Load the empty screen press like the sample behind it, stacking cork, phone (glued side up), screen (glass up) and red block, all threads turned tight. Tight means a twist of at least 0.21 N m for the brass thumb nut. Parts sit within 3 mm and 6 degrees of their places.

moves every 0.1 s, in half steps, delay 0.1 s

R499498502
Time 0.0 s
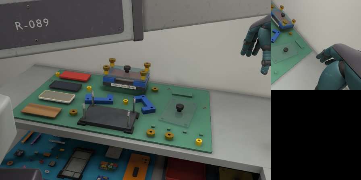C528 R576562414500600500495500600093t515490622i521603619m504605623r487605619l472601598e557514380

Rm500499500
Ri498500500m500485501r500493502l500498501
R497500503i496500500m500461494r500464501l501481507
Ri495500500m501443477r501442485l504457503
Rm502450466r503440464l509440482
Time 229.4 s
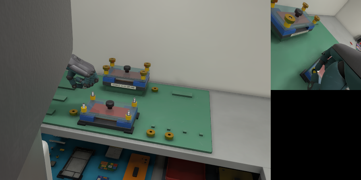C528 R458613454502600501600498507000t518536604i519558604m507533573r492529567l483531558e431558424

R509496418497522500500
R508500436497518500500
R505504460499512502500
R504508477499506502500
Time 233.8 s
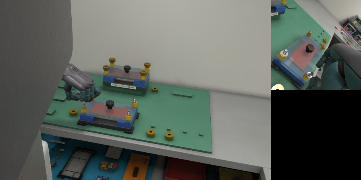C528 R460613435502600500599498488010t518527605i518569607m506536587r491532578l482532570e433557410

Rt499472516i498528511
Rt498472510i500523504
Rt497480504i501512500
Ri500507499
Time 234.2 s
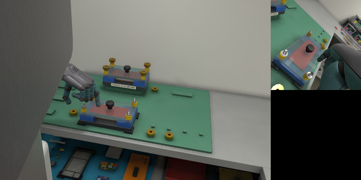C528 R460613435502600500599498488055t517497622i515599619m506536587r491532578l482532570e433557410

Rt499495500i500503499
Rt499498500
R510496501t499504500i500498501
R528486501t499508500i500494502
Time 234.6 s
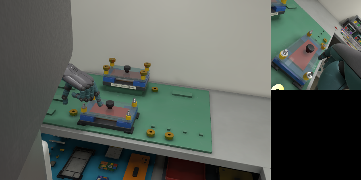C528 R460613435502600500599498488064t515490622i515603618m506536587r491532578l482532570e433557410

R551476499500498500500t500510500i500491503
R574468497t500510499i500491502
R587464493500496500500t500510500i500491502
R594464491t500511500i500491502
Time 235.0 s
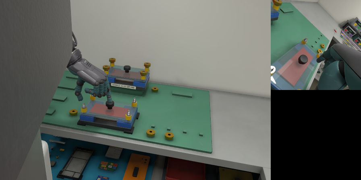C528 R472607434501600500599499489047t515502622i515593621m506536587r491532578l482532570e441553409

R598468484500496500500t500510500i500492501
R601476481500496500500t500507500i500492501
R600486475501496498500t500506500i500496500
R597500470501496498500t500504500i500495500
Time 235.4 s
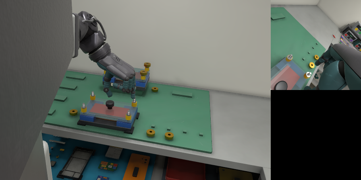C528 R493601430500600500600500492031t515513622i516583623m506536587r491532578l482532570e457547406

R587522469t500503500i500496500
R570544473498498499500t500498500i500495500m500500499r500500499
R551558481498498499500t500502499i500491500m500499496r500499496l501500497
R532562488t500499500i499499500m500501500r500500499l500500501
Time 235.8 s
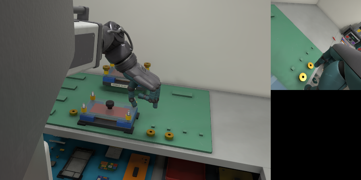C528 R510607424500600500600500494026t515516622i516577623m506536586r491532578l482532570e472550400

R519556493t500499500i499501500m500501501r500500501
R514546496500498500500t500501500i500504500
R508534497i500502500m500500501
R503524500
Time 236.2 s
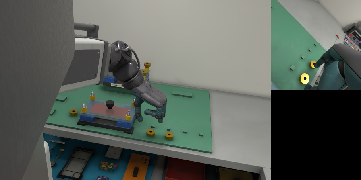C528 R514618422500600500600500495025t515517622i515577623m506537586r491531579l481532571e476560398

R502514501
hold
hold
hold
R500522503500502500500t500503500i500497500
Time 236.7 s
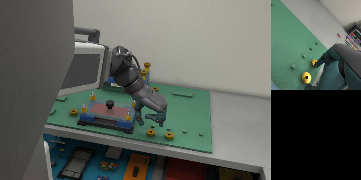C528 R515620422500600500600500495024t515518622i515578623m506537587r491531579l481532571e477562398

R500542503t500504500i500496500
R502542501498502499500t500504500i500495500
R502530501t500504500i500494500
R500518503i500494500
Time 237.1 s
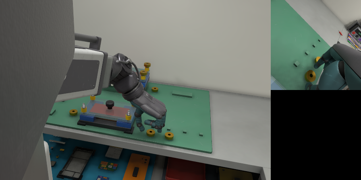C528 R515627422500600500600500494019t515521622i515574623m506536587r491531579l481532571e477568399

Rt500503500i500493499
Rt499504500i500493499
hold
Rt500504500i500499500
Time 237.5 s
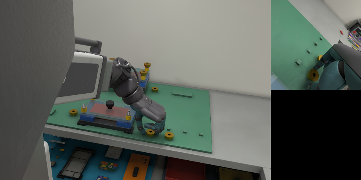C528 R515629422501600500600499494011t515525622i515566622m506536587r491531579l481532571e477570399

Rt501502499i500502500r500500499
Rt501506498i501497499m500499498r500499497l501500498
Rt501507498i501493499m500498496r500499496l502499496
Rm500498496r500499496
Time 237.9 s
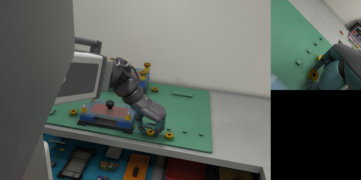C528 R515629422500600500600499494009t515527621i516566622m506536586r491531578l482532570e477570399

Rm500498496r500499496l502500496
Rt500507499i501492499m500498496r500499496l502500496
Rm500499496r500499496l501499496
R502494501t500508498i501491498m500499496r500499496l501499496
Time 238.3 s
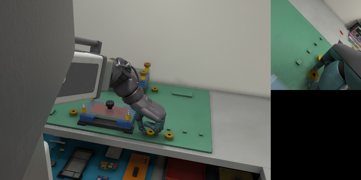C528 R515629422501600500600499494006t516528621i516565623m506534581r492530573l483531564e477570399

R502488501t500510497i501491498m500499496r500499496l501499496
R499480502m501499496r500499496
R499476502m501499496r500499496l500500498
R500480503t501510498m500499496r500499496l500501499
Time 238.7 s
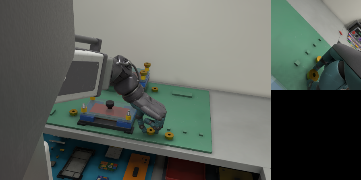C528 R515627422500600499600499494005t515528622i515564622m507532576r492529569l484530559e477568399

R500488503
R499494502m500500497r500500497l500501499
hold
hold
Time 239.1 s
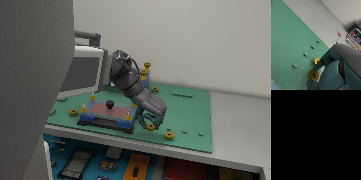C528 R515623422501600500600499494005t515528622i515564622m507532572r492528566l483530557e477565399

R502500501
R500496503m500500499r500501498
R494478513502504501500
R485458527502508501500
R472444545499514502500
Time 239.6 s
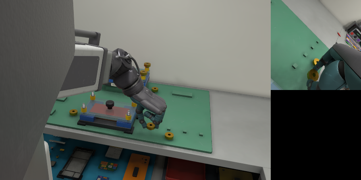C528 R514621423500600500600500493005t515528622i515565622m507532571r492529565l483531557e477563400

R465440559499518502500
R460452568500520503500
R461468567499520504500
R466480558499516504500
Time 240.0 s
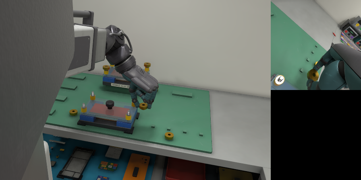C528 R507610434499600500598501481005t515528622i515565622m507532570r492529564l483531557e472554413

R474486546500512503500
R482494530502508501500
R490504518500506500500
hold
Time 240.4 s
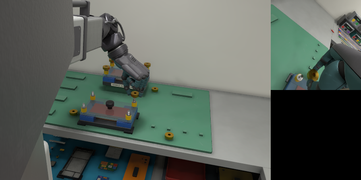C528 R501607444497600500596503471005t515528622i515565622m507532570r492529564l483531557e468551425

hold
hold
R500500503
R502504507
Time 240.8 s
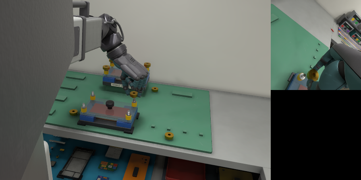C528 R501607445497600500595502470005t515528622i515565622m507532570r492529564l483531557e468552426

R504506511
R504506511
R502506513
R502506510
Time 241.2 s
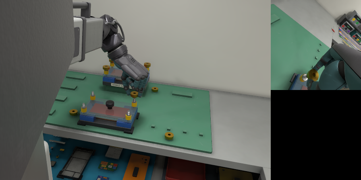C528 R501608447497600500595502470005t515528622i515565622m507532570r492529564l483531557e469553428

R500506506
R500506503
R502510501
R502512501
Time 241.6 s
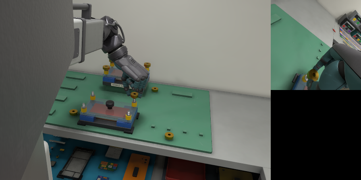C528 R501610448497600500595502470005t515528622i515565622m507532570r492529564l483531557e469554429

R500512500
R499512502
R499510502
hold
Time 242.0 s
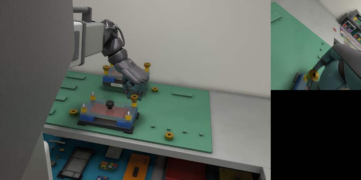C528 R501613448497600500595502470005t515528622i515565622m507532570r492529564l483531557e469556429

hold
R496500502t501507498i501493499
R492500503t500503499i500497499
R488500505501500498500t500499500i500499500r500500501
R486500507500500497500i500498500r500500501
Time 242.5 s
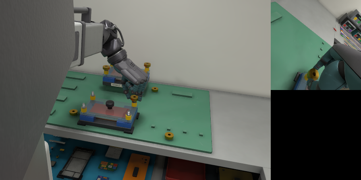C528 R501613448498600500595502470005t515530622i515567623m507532570r492529564l483531557e468557429

R485500505500500497500t500497501i501497500r500500499
R486500504t500497500r500500499
R484500497t500496500i501495499
R482500490t500492500i500497499m500500503r500500503l500500502
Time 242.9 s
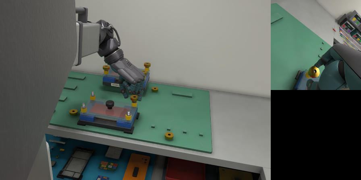C528 R499612448499600500595501470011t515527622i515575623m507532570r492529565l483531557e466557429

R476502488i500497499m500499507l500499505
R475502492t500496500m499502510r499502509l499501507
R475500502m499502510l500500505
R475500510i501493500m499503508r499501506l500502509
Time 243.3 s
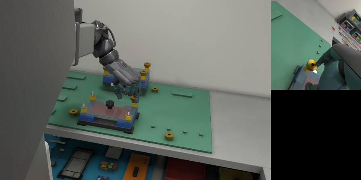C528 R495613446499600500595501470020t515520622i514580623m507532577r492529570l483530561e462557427

R480500520i501492500m500503505r500501504
R487500528i502491500m500503504r500501503l500501502
R498500533i502492500m500501502l500501502
R510500535m500501502l500501502
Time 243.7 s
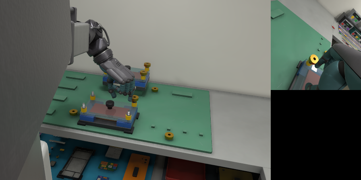C528 R490612448499600500595501469020t515520622i514574622m506535585r492531577l482532568e459557429

R518500526i501500500
R521500515i500504500
R525500508l500500501
R527500499i499508501
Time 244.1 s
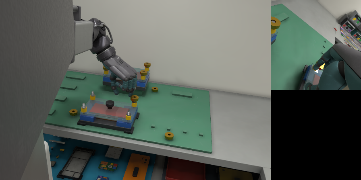C528 R493613453499600500595501470017t515520622i516568622m506536587r491532578l482533570e461557434

R525500490i499510501
R520502480i498511501
R511502475i498510500
R501500472i497509500
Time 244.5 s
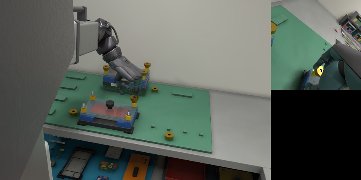C528 R498613452499600501596501471019t515520622i517572623m506536587r491532578l482532570e465557433

R492500475i497503500
R487500481i498499500
R482500487i500495500
R478500492i501493500
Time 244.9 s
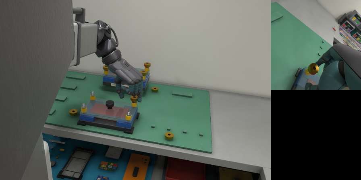C528 R497613447499600500595501470024t515520622i514582623m507536587r491532578l482532570e464557428

R477502499i501492500
R477502509i502492500
R480500520i502492500
R487500528i502491500
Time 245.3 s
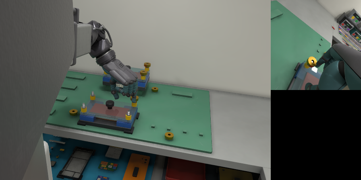C528 R492613446499600500595501470023t515520622i514580623m507536587r491532578l482532570e460557427

R498502533i502493500
R510502535
R518502526i501501500
R523500517i500503500
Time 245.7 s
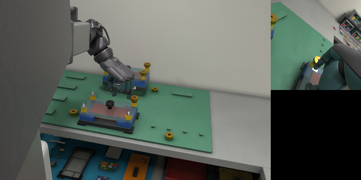C528 R491613451499600500595501470018t515520622i516571623m507536587r491532578l482532570e459557432

R525500508i499505500
R527500499i499508501
R525500490i499511501
R520500480i498512501
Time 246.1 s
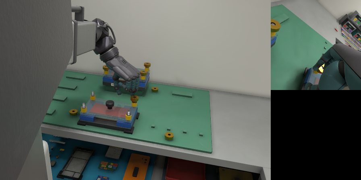C528 R495613454499600500595501470017t515520622i516567622m507536587r491532578l482532570e463557434

R509500474i498511500
R499500473i497508499
R491500477
R487500481i498498499
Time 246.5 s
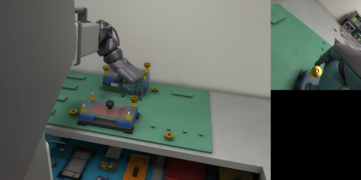C528 R498613449499600500595501470024t515520622i515581623m506536587r491532578l482532570e465557430

R483502486i499497500
R481502492i500495500
R477500499i501494500
R477500509i501494500
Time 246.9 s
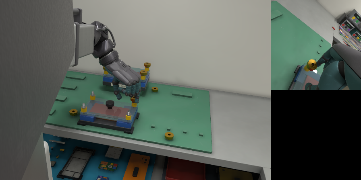C528 R495613446499600500595501470024t515520622i513581622m507536587r491532578l482532570e462557427

R480500520i501492500
R487500528i502491500
R498502533i502492500
R508502536i502493500
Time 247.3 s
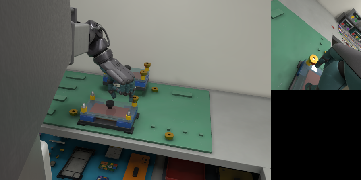C528 R490613447499600500595501469022t515520622i514578622m507536587r491532578l482532570e459557429

R519502527
R523500517i500502501
R525500508i500504501
R527500499i499507501
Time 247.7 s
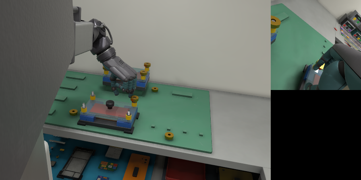C528 R493613453499600500595501470017t515520622i516568622m507536587r491532578l482532570e461557434

R525500490i499510500
R518500482i498513500
R509500474i498513500
R501500472i497512499
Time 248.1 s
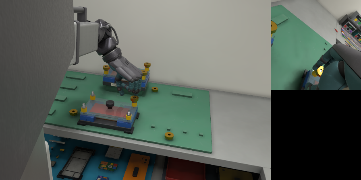C528 R497613453499600501596501471017t515520622i517569623m507536587r491532578l482532570e465557433

R497500479i497505499
Ri498500499
Ri499497500
Ri500495500
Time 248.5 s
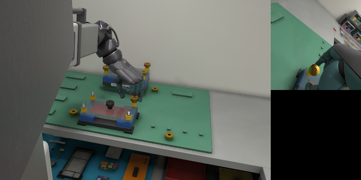C528 R498613448499600500595501470024t515520622i514581622m507536587r491532578l482532570e465557429

Ri501494501
R495500496i501494500
R489502491500500497500i501493500
R482502490i501492500
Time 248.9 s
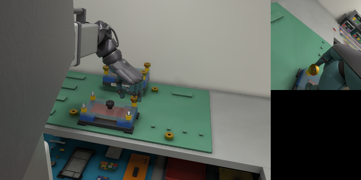C528 R497613448500600500595501470023t515520622i515580623m507536587r491532578l482532570e465557429

R475502492i501491500
R473502501i501490500
R474502509i501488500
R477502520i502487500
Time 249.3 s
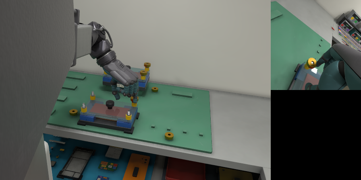C528 R493613446501600500595499470023t515520622i513581623m507536587r491532578l482532570e461558427

R487502528i503487499
R498502533
R508502531i501498500
R515502523i499506501
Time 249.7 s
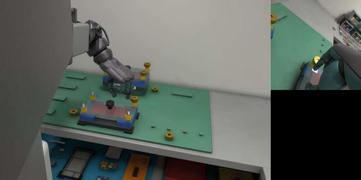C528 R491613451501600500595499470016t515520622i516567622m507536587r491532578l482532570e459558431

R520502517i499508501
R525500508
R527500499i499505500
R523500488i499507500
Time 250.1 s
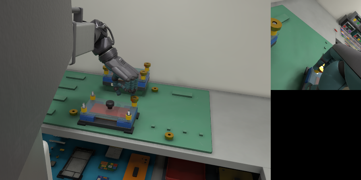C528 R495614454500600500595500470018t515520622i516570623m507536587r491532578l482532570e462558435

R517500480i499508500
R510500477i498509500
R501500472i497509500
R491500474i497503499
